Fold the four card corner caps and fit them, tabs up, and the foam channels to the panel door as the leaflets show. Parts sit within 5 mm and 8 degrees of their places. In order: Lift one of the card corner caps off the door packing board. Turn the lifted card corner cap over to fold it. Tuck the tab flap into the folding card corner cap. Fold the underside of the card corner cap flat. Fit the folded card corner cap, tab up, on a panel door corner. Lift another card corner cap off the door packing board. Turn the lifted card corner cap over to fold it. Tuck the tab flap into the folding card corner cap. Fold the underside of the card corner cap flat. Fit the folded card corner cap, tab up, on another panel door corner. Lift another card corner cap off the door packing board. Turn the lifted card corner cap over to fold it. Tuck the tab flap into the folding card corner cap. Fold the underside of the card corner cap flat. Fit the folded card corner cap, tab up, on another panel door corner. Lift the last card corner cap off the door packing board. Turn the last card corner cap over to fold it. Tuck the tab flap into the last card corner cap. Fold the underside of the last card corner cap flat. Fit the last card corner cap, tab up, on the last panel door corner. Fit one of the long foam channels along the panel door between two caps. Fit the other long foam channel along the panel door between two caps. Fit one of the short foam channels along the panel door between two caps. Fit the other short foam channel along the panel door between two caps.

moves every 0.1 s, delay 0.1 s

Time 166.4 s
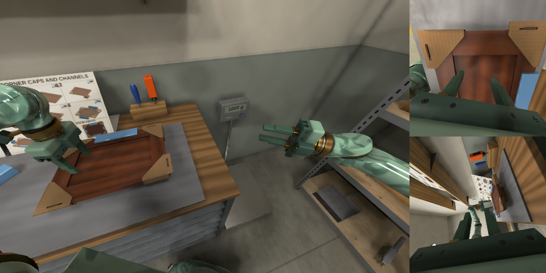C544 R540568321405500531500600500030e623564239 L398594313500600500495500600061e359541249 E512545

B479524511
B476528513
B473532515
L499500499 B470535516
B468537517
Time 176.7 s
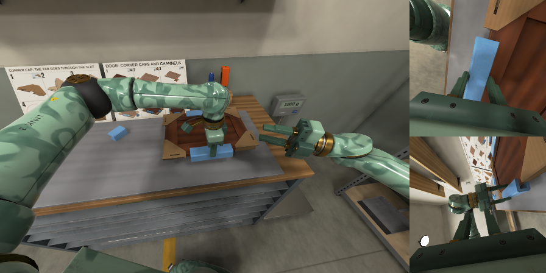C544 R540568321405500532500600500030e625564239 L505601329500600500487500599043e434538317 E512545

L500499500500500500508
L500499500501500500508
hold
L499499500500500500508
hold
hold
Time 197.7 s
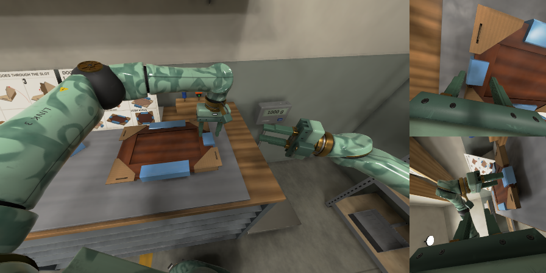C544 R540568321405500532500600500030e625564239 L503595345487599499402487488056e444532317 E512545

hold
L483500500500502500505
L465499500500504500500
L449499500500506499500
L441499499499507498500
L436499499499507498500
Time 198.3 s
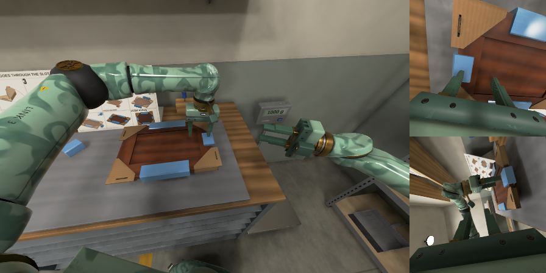C544 R541568321405500532500600500030e625564239 L488595345488599500401488494061e425532316 E512545

L436499499499507499500
L436499499499508499500
L435499499499508499500
L434499499500507499500
L434499499500507499500
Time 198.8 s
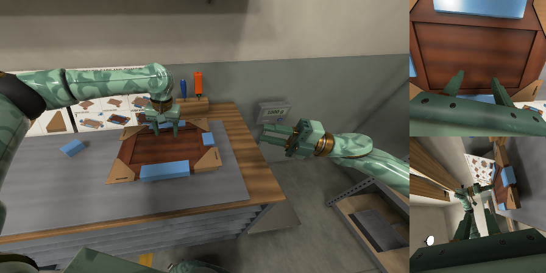C544 R541568321405500532500600500030e625564239 L455594345492600500401492508061e396534305 E512545

L435499499499508499500
L435499499499508499500
L436500499499507499500
L436499499500507499500
L435499499500508499500
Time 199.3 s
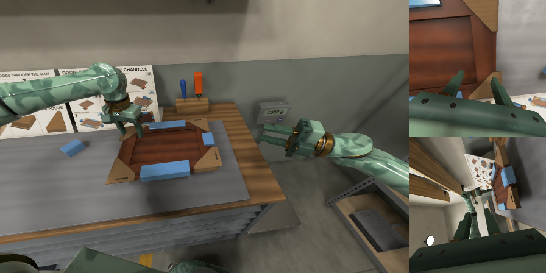C544 R541568321405500532500600500030e625564239 L422594346495600500402495521061e377538288 E512545

L436499499500508499500
L437500499499507499500
L437499499499507499500
L437499499500507499500
L437499499500507499500
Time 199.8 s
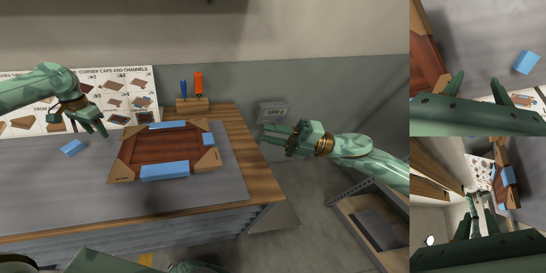C544 R541568321405500532500600500030e625564239 L388594346498600500406498535061e369539275 E512545

L436499499500507499500
L438499499500508499500
L446499499500507500500
L460499500500505500500
L479499500
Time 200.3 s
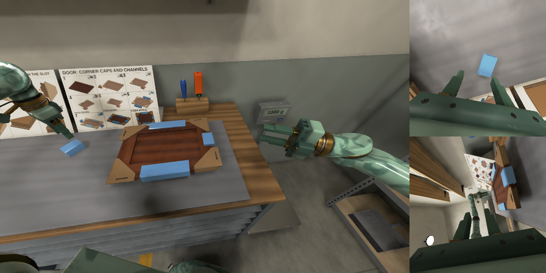C544 R541568321405500532500600500030e625564239 L358594346501600499411501546061e369540275 E512545

L493499501
hold
hold
hold
hold
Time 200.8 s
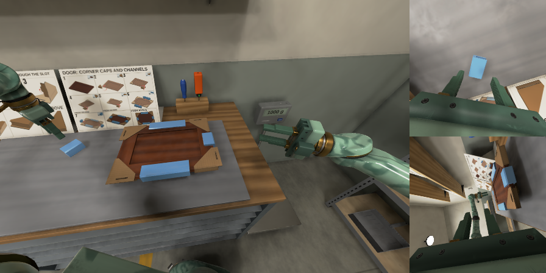C544 R541568321405500532500600500030e625564239 L354594346500600500412501547061e369540275 E512545

hold
hold
hold
L501499500
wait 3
L500514501501501500500
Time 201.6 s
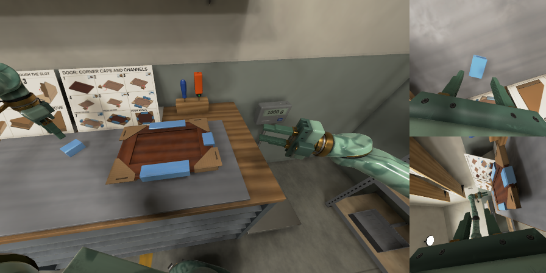C544 R541568321405500532500600500030e625564239 L354594347500600500412500547061e369540276 E512545

L501529502
L501538502501501501500
L501538502
L501529501501501500500
L500516500
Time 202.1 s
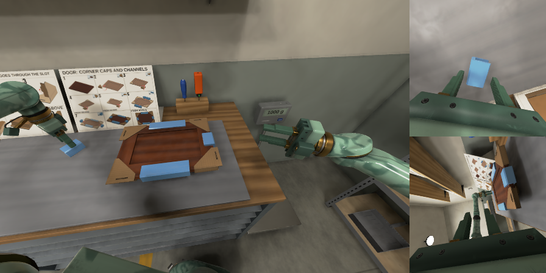C544 R541568321405500532500600500030e625564239 L355610348500600501413500549061e370544277 E512545

L500506499
hold
hold
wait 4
L500499500500500500497
L500499500500500500496
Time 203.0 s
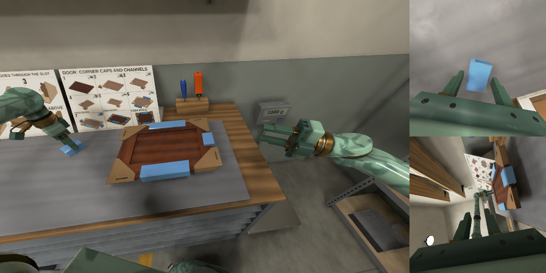C544 R541568321405500532500600500030e625564239 L355612348500600501413499549061e370544277 E512545

hold
L500500499500500500497
hold
L500500499500500500497
L500499500
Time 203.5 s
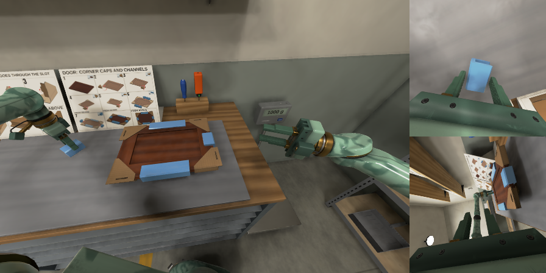C544 R541568321405500532500600500030e625564239 L355612348500600501413499549051e370544277 E512545

L500499500500500500497
hold
L500500499500500500497
hold
L500500500500500500497
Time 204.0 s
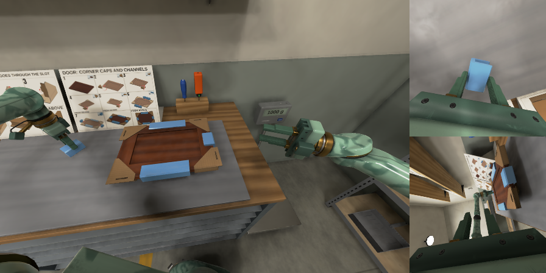C544 R541568321405500532500600500030e625564239 L355612348500600501413500549045e370544277 E512545

L500499500
hold
L500492499500500500497
L500479499
L500464500
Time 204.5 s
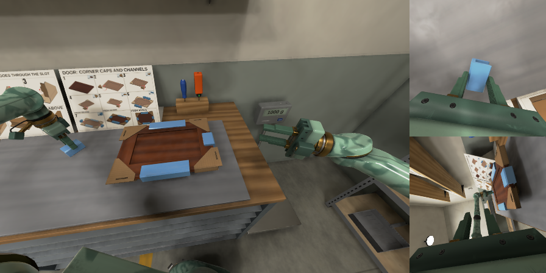C544 R541568321405500532500600500030e625564239 L355610347500600501413500549041e369543276 E512545

L501453500500500500497
L508454498500510500500
L520463494500527500500
L530477491499542500500
L536490489499550500497
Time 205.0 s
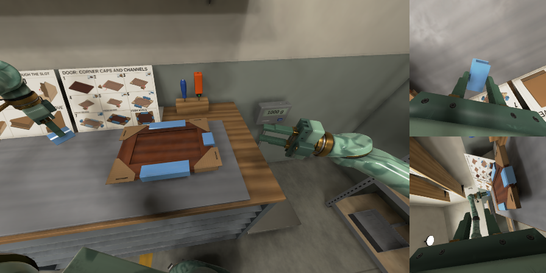C544 R541568321405500531500600500030e625564239 L360589346500600502427499569039e367539272 E512545

L539498489499554500496
L540500488499555500508
L541500488499555500508
L540500488499555499500
L539500488499555499500
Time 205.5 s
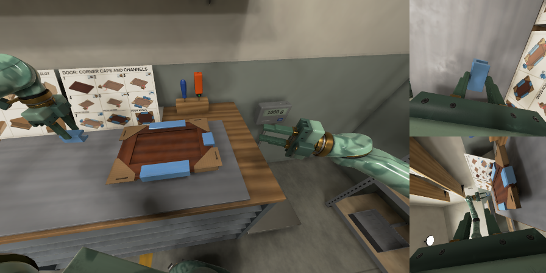C544 R540568321405500531500600500030e625564239 L380588340499600501514499599036e365539268 E512545

L539500489499555499500
Re500500500 L539501489499554500500e501497503
L540501489500553500500
L536499490500548499500
L529500490499540499500
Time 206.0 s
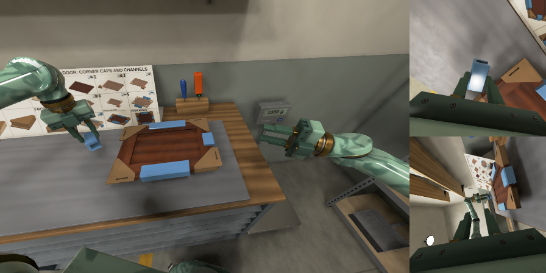C544 R540568321405500532500600500030e625564239 L400588334499600501590500544036e366539270 E512545

L519500494499526500500
L509500497500513500500
hold
hold
hold
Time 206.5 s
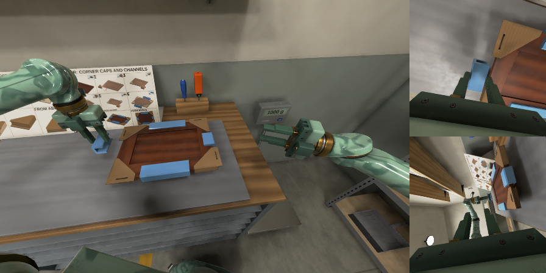C544 R540568321405500532500600500030e625564239 L406588332500600500599500513036e367539271 E512545

hold
hold
hold
L501506499
L503512498500500499500
L504519499
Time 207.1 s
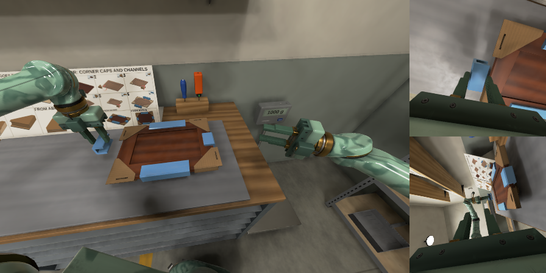C544 R541568321405500532500600500030e625564239 L407591332500600500599500513036e367539271 E512545

L504522500
L506519501
L509513501
L511508501
L511506501
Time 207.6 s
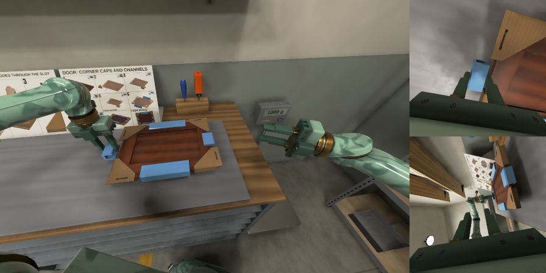C544 R541568321405500532500600500030e625564239 L411599332501600500599499513036e368541273 E512545

L510503501
L510501501
L510499501
L509499501
L508499501
